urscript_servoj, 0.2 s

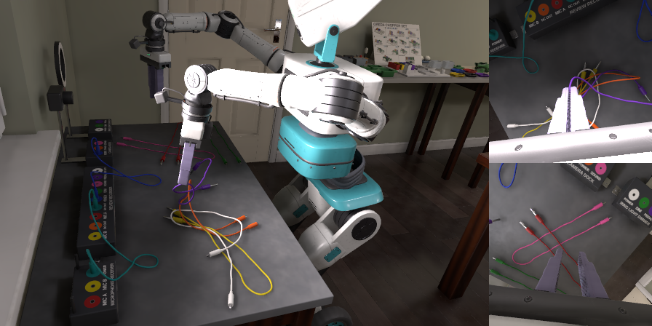R joints 123 41 -120 72 -65 91 0, 540 -318 923, 0 0 -100, 43 -90 0, 30. L joints 121 38 -115 92 -73 79 34, 528 209 886, 15 0 -99, -25 -97 -3, 3. Torso joints 215. Base. Camera 668 994 1370, -31 -82 -47, -95 31 9
servoj([2.1491, 0.7089, -2.0927, 1.2635, -1.1301, 1.5946, 0.0028]) # right
rq_move(196) # right
servoj([2.1051, 0.6622, -2.0092, 1.6019, -1.2662, 1.3752, 0.5875]) # left
rq_move(250) # left
set_torso([0.215])
set_base([0.000, 0.000, 0.0000])

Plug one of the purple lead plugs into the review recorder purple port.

servoj([1.9937, 0.6655, -2.0510, 1.4813, -1.2629, 1.3667, 0.4582]) # left
rq_move(254) # left
set_base([0.000, 0.000, 0.0004])
